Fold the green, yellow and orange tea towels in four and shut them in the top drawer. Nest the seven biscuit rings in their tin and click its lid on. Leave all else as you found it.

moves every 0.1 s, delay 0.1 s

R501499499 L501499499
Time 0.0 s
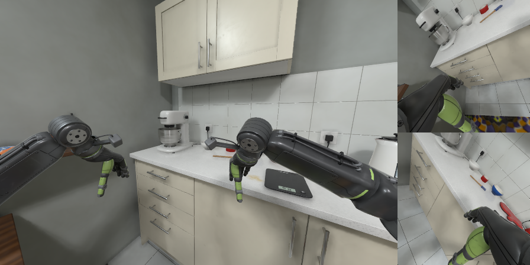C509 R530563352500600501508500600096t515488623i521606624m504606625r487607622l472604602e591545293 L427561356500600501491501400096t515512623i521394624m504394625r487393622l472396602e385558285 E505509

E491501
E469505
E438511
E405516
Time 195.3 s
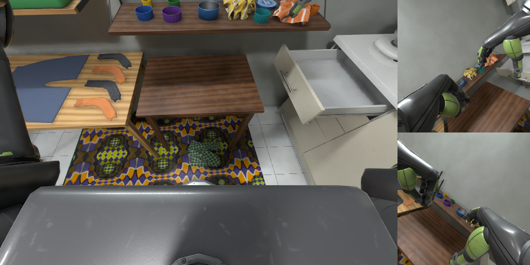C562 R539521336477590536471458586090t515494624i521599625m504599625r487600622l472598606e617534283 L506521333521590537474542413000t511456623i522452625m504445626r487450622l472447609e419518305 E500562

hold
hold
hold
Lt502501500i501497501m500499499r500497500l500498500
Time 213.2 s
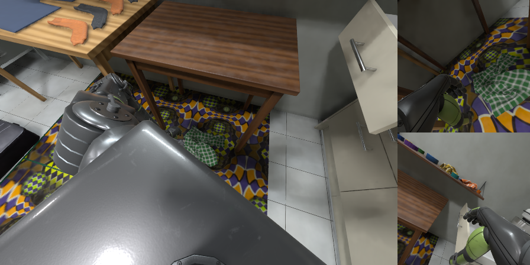C562 R597521287506590542533458585090t515494624i521599625m504599625r487600622l472598606e623534196 L466700346500600500465500406046t515484624i521423626m504423626r487423622l472421609e426584334 E540562

R501501500
hold
R501501499
hold
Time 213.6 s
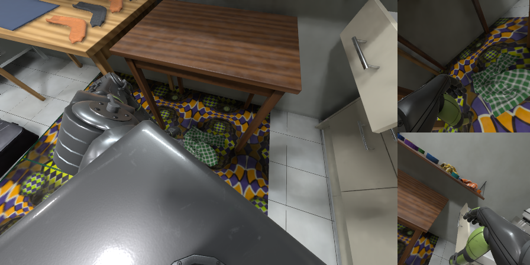C562 R597520287506590543533458584090t515494624i521599625m504599625r487600622l472598606e623534197 L466700346500600500465500406046t515484624i521423626m504423626r487423622l472421609e426583334 E540562

hold
R500502500 L500502500
R500508500e500508500 L500508500e500508500
R501515500e500516500 L501514500e500516500
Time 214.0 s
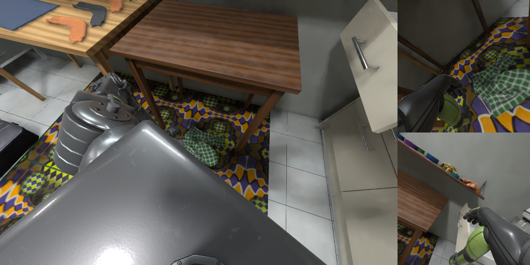C562 R597521287506590543533458584090t515494624i521599625m504599625r487600622l472598606e623534197 L466700346500600500465500406046t515484624i521423626m504423626r487423622l472421609e426584334 E540562

R501521500e500521500 L501520500e500521500
R500525500e500524498 L500525501e502524499
R500525500e500524498 L500525500e502525499
R501523500e500523499 L500523500e501523500
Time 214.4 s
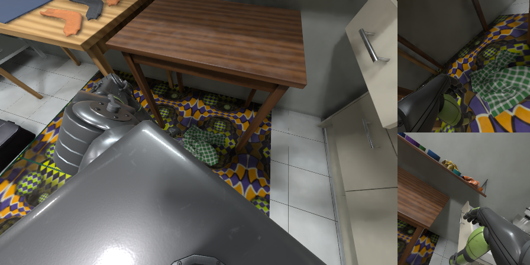C562 R597522287506590543533458584090t515494624i521599625m504599625r487600622l472598606e623535196 L466701346500600500465500406046t515484624i521423626m504423626r487423622l472421609e427584334 E540562

R501521500e500522500 L500521500e500522500
R500521499e500522501 L500520500e500521500
R500520500e500521501 L500519499e500520500
R500521500e500520500 L500520500e500521500
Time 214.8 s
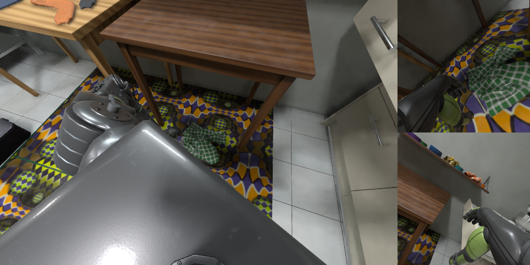C562 R597522287506590543533458584090t515494624i521599625m504599625r487600622l472598606e623535196 L466701346501600500465500406046t515484624i521423626m504423626r487423622l472421609e427585334 E540562

R500520500e500520500 L501520500e500521500
R501520500e500521500 L500520500e500521500
R501520500e500520500 L500519500e500520500
R500518500e500519500 L500517500e499518500
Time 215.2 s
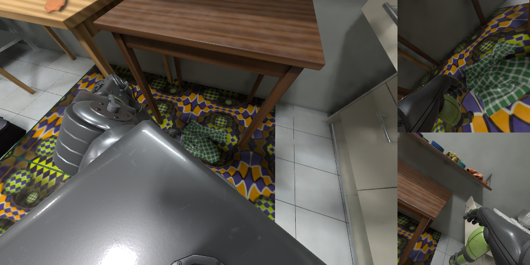C562 R597522287506590543533458584090t515494624i521599625m504599625r487600622l472598606e623536196 L466701346500600500465500406046t515484624i521423626m504423626r487423622l472421609e427586334 E540562

R500513500e500516502 L500512500e497515501
Re500509502 L500506500e497508501
hold
hold
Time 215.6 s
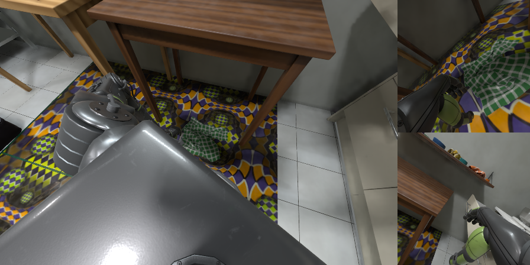C562 R597520287506590542533458585090t515494624i521599625m504599625r487600622l472598606e623534197 L466699346500600500465500406046t515484624i521423626m504423626r487423622l472421609e426583334 E540562

hold
hold
L501505500
L503511501
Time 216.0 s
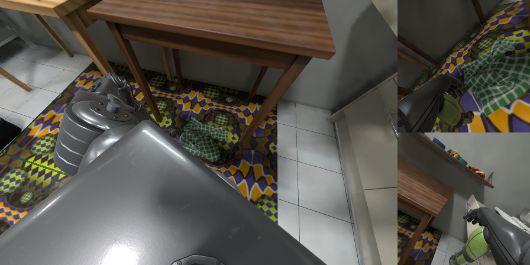C562 R597520287506590543533458584090t515494624i521599625m504599625r487600622l472598606e623534197 L466700346500600500465500406046t515484624i521423626m504423626r487423622l472421609e426583334 E540562

L504517501
L505521502
L506524502
L506526502500500501500
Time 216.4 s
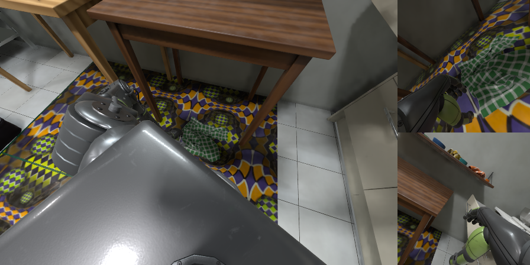C562 R597520287506590543533458584090t515494624i521599625m504599625r487600622l472598606e623534197 L468707347501600500465500406046t515484624i521423626m504423626r487423622l472421609e430589333 E540562

L506527502
L505527502
L505526502
L505526502
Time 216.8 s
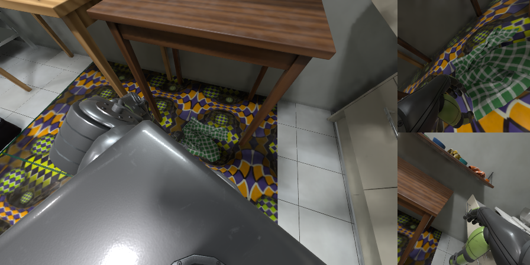C562 R597520287506590543533458584090t515494624i521599625m504599625r487600622l472598606e623534197 L470720348500600500465500406046t515484624i521423626m504423626r487423622l472421609e437599328 E540562

L504525501e513523480
L501522501e510522478
L500518500e508518480
L500513500e507514485
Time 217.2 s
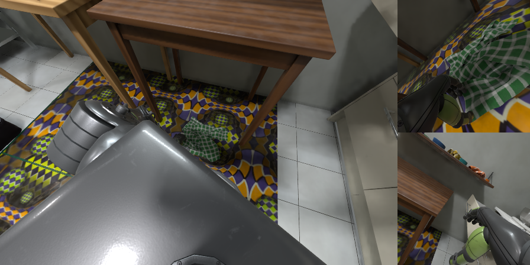C562 R597520287506590543533458584090t515494624i521599625m504599625r487600622l472598606e623534197 L472730348500600500465500406046t515484624i521423626m504423626r487423622l472421609e443609320 E540562

L500507500e504507491
L499501500e502502497
L500499500e501500500
hold
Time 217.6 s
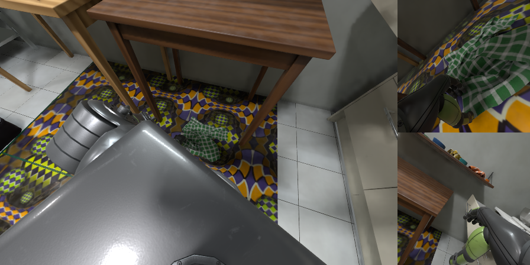C562 R597520287506590543533458584090t515494624i521599625m504599625r487600622l472598606e623534197 L471733348500600500465500406046t515484624i521423626m504423626r487423622l472421609e445613316 E540562

hold
L500500500
L500502500
L500503500
L500502500
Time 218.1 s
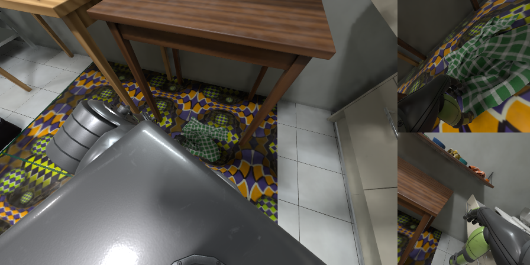C562 R597520287506590543533458584090t515494624i521599625m504599625r487600622l472598606e623534197 L471733348500600500465500406046t515484624i521423626m504423626r487423622l472421609e445613315 E540562

L499501501
L500502500
L500502500
L500502499
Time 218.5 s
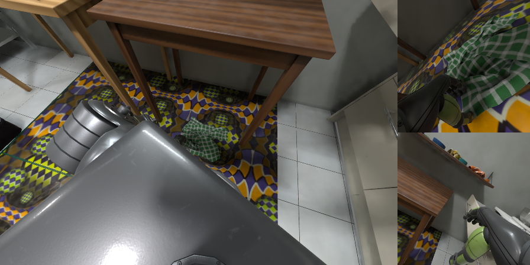C562 R597520287506590543533458584090t515494624i521599625m504599625r487600622l472598606e623534197 L471734348500600500465500406046t515484624i521423626m504423626r487423622l472421609e446614314 E540562

L500502499
L500502500
hold
hold
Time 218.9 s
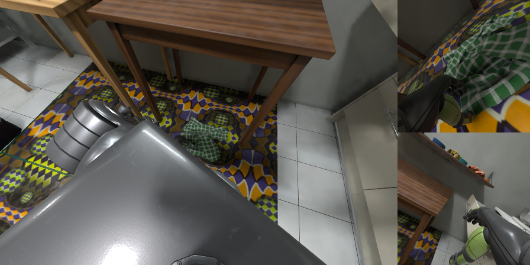C562 R597520287506590543533458584090t515494624i521599625m504599625r487600622l472598606e623534197 L472735348500600500465500406045t515484624i521423626m504424625r487423622l472421609e447615313 E540562

hold
L500501500i500500499
Lm500499500
hold
L500502499
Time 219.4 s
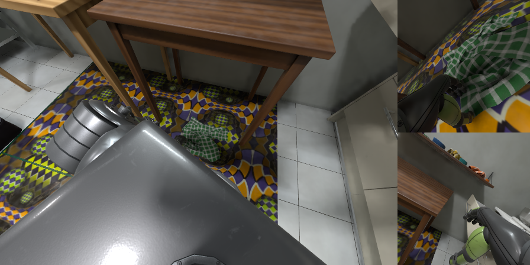C562 R597520287506590543533458584090t515494624i521599625m504599625r487600622l472598606e623534197 L472736348500600500465500406045t515484624i521424625m504424625r487423622l472421609e448615313 E540562

hold
Lm500498500
Li500499501
Lm500497501
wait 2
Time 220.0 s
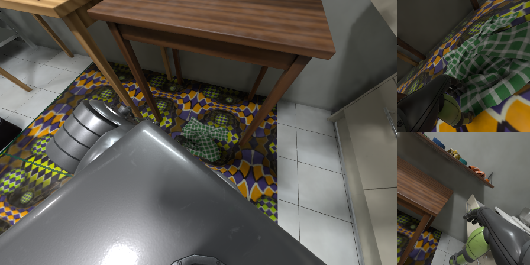C562 R597520287506590543533458584090t515494624i521599625m504599625r487600622l472598606e623534197 L472736349500600501465501406045t515484624i521424625m504423625r487423622l472421609e448616312 E540562

Lt500495500i500504500m500503500r500505500l500506500
Li500505500m500504500
Lt500495500m500505500r500505500l500506500
Lt500496500i500505500m500505500r500505500l500506500
Lt500496500i500505500m500505500r500505500l500505500
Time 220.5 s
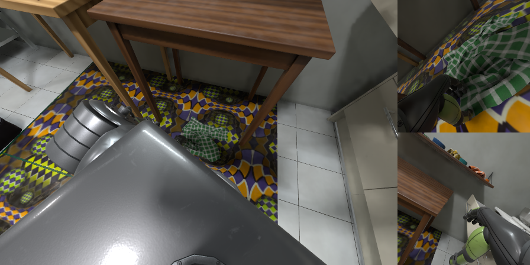C562 R597520287506590543533458584090t515494624i521599625m504599625r487600622l472598606e623534197 L472736349500600501465501406037t515479624i521425625m504427625r487428622l472428609e448616312 E540562

Lt500496500i500506500m500505500r500506500l500505500
Lt500496500i500501500m500505500r500506500l500505500
Lt500496500m500505500r500506500l500505500
Lt500496500m500505500r500506500l500505500
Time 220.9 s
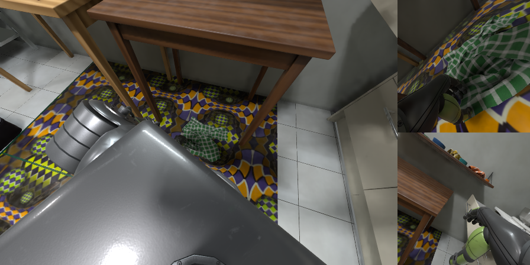C562 R597520287506590543533458584090t515494624i521599625m504599625r487600622l472598606e623534197 L472736349500600501466501406029t515474624i522426626m504434625r487436622l472435609e448616312 E540562

Lt500495500m500505500r500506500l500505500
Lt500495500m500505500r500506500l500505500
Lt500495500m500505500r500506500l500505500
Lt500495500m500505500r500506500l500505500
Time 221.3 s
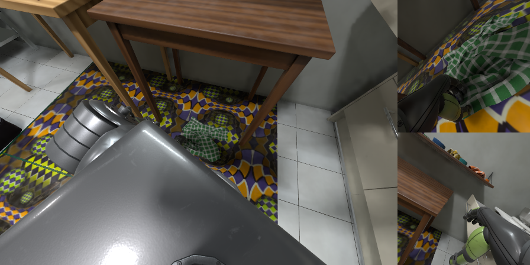C562 R597520287506590543533458584090t515494624i521599625m504599625r487600622l472598606e623534197 L472736349500600501466501406021t515469625i522425626m504440625r487443622l472441609e448616312 E540562

Lt500495500m500505500r500506500l500505500
Lt500495500m500505500r500506500l500505500
Lt500495500m500505500r500505499l500505500
Lt500494500m500506500l501505500
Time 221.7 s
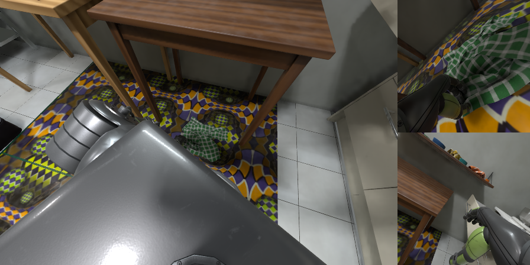C562 R597520287506590543533458584090t515494624i521599625m504599625r487600622l472598606e623534197 L472736349500600501465501406014t515464625i521426626m504445626r487451622l472447609e448616313 E540562

Lt500494500m500506500
Lt500492499m500501499
Lt501486496i499507499m500504498r500492500l500492500
L499502498t503475489i499513497m501508496
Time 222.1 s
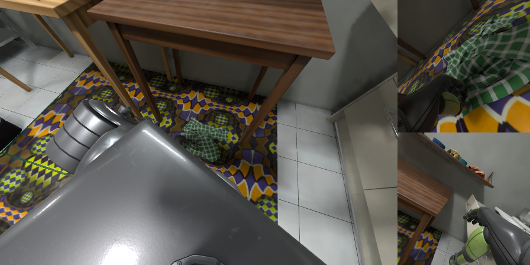C562 R597520287506590543533458584090t515494624i521599625m504599625r487600622l472598606e623534197 L472736349500600500465500406009t515461626i521427626m504447626r487453621l473451609e448615313 E540562

Lt505466482i499519495m501512494
L500501499
Lt502473485
R500500500
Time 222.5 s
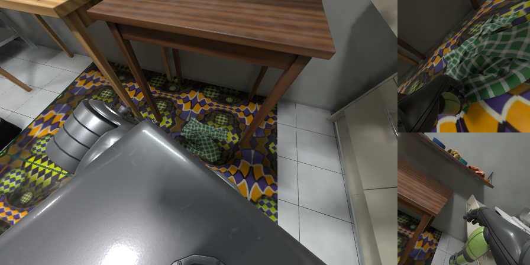C562 R597520287506590543533458584090t515494624i521599625m504599625r487600622l472598606e623534197 L471736349500600500465500406000t519451622i520434624m503447626r487445621l473443609e448615313 E540562

L500501498
L500501499
Lt498479488
L501502499m501506497
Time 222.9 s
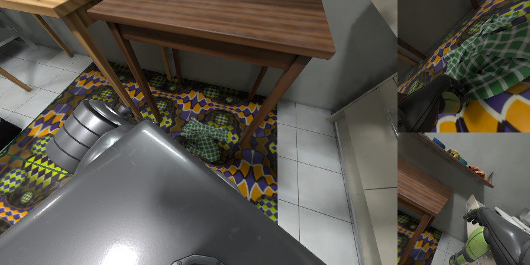C562 R597520287506590543533458584090t515494624i521599625m504599625r487600622l472598606e623534197 L471736349500600500465500406000t521448621i520433624m504453624r487445621l473443609e448616312 E540562

hold
hold
L500501499
hold
hold
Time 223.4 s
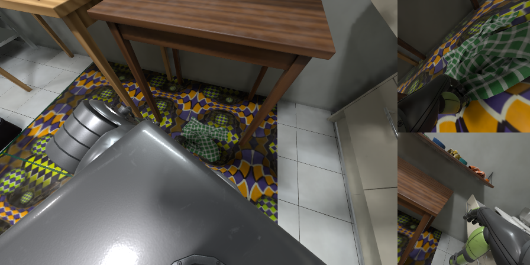C562 R597520287506590543533458584090t515494624i521599625m504599625r487600622l472598606e623534197 L471736348500600500465500406000t521447621i520432624m503453624r487445621l473443609e448616312 E540562

Lr500501500
hold
hold
L501502500
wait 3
L500499499
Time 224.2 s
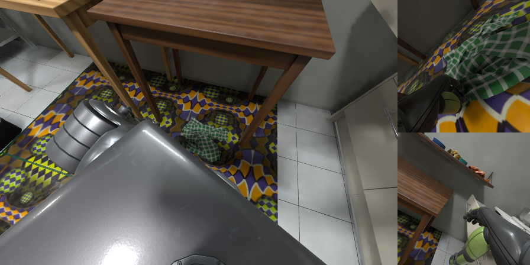C562 R597520287506590543533458584090t515494624i521599625m504599625r487600622l472598606e623534197 L471736349500600500465500406000t521447621i520433624m503453624r487446621l473443609e448616312 E540562

L500496499
L501493500m501506497e489494506
L501490501e486492507
L500488501l500501500
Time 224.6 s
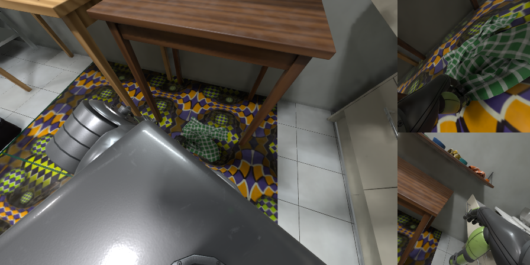C562 R597520287506590543533458584090t515494624i521599625m504599625r487600622l472598606e623534197 L472735348500600500465500406000t521447621i520432625m504454623r487446621l473443609e446614314 E540562

L500487501
L500486501
L500487500
L500488500
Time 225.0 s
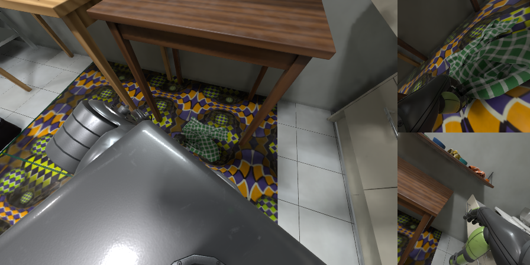C562 R597520287506590543533458584090t515494624i521599625m504599625r487600622l472598606e623534197 L471729348500600500465500406000t521446621i520431625m504456622r487446621l472444609e440610318 E540562

L500489499
L500491500
L501494500
L500496500
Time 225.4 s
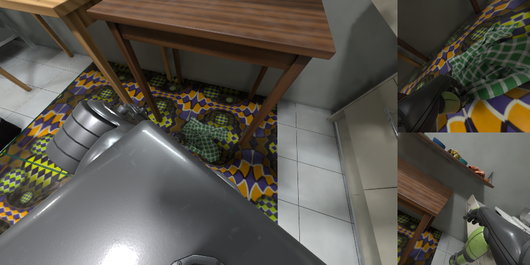C562 R597520287506590543533458584090t515494624i521599625m504599625r487600622l472598606e623534197 L471725348500600500465500406000t521446621i520431625m504456622r487446621l472444609e436606321 E540562

L500498500
hold
hold
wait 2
L502500500
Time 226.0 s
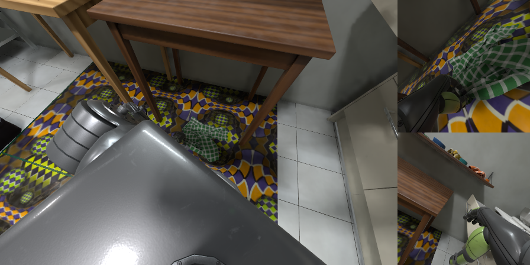C562 R597520287506590543533458584090t515494624i521599625m504599625r487600622l472598606e623534197 L472724348500600500465500406000t521446621i520431625m504456622r487446621l472444609e436605321 E540562

hold
L502500500
hold
hold
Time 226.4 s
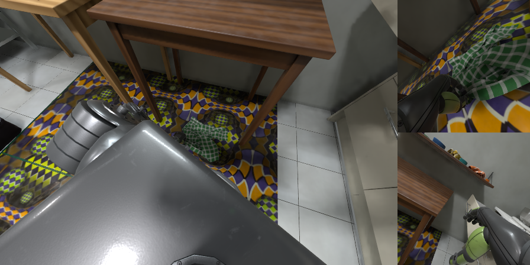C562 R597520287506590543533458584090t515494624i521599625m504599625r487600622l472598606e623534197 L472724348500600500465500406000t521446621i520431625m504457622r487446621l472444609e436605321 E540562

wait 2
L500494500
L499488500
L499482501
L499478500
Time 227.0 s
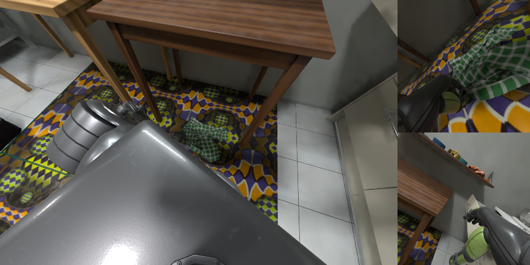C562 R597520287506590543533458584090t515494624i521599625m504599625r487600622l472598606e623534197 L472722348500600500466500406000t521446621i520431625m504457622r487446621l472444609e435604322 E540562

L499475501e487480512
L499473500e487478512
L499472500e486478510
L499472500e486479508
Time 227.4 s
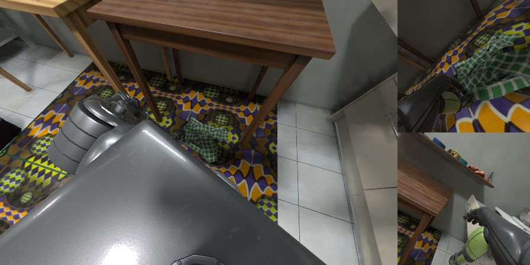C562 R597520287506590543533458584090t515494624i521599625m504599625r487600622l472598606e623534197 L472713348500600500466500406000t521446621i520431625m504457622r487446621l472444609e429595327 E540562

L499475501e488481507
L499478500
L500482500
L500486500
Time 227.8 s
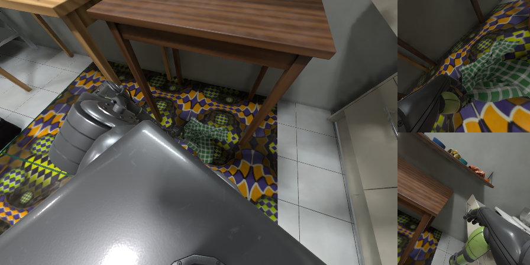C562 R597520287506590543533458584090t515494624i521599625m504599625r487600622l472598606e623534197 L471700348499600500465500406000t521446621i520431625m504457622r487446621l472444609e423587330 E540562

L500492501
hold
hold
hold
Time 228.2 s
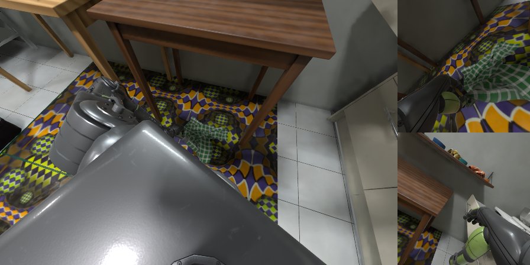C562 R597520287506590543533458584090t515494624i521599625m504599625r487600622l472598606e623534197 L471697349500600500465500406000t521446621i520431625m504457622r487446621l472444609e422584331 E540562

hold
R501498500 L500497499
R501494500e500494500 L500493499e500494500
R501489500e500489500 L500489500e501488500
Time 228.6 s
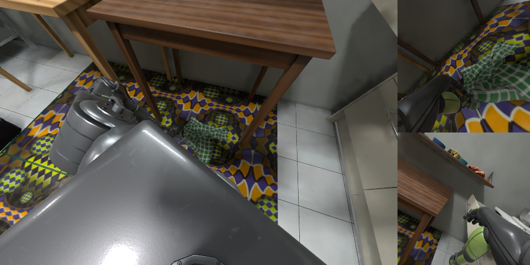C562 R597520287506590543533458584090t515494624i521599625m504599625r487600622l472598606e623534197 L471697348500600500465500406000t521446621i520431625m504457622r487446621l472444609e421584331 E540562

R500484500e500484500 L500485501e501484500
R500480500e500481500 L500480500e500481500
R500476500e500478501 L500475500e498477500
R501474500e500476502 L500473500e497475501
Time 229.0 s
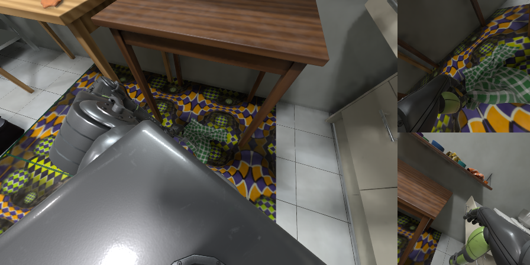C562 R597520287506590543533458584090t515494624i521599625m504599625r487600622l472598606e623534197 L471697348500600500465500406000t521446621i520431625m504457622r487446621l472444609e422584331 E540562

R501476500e500478501 L500476500e499477500
R501478500e500479500 L500478500e500478500
R501478500e500479500 L501478500e500478500
R501478500e500479500 L501478500e500478500
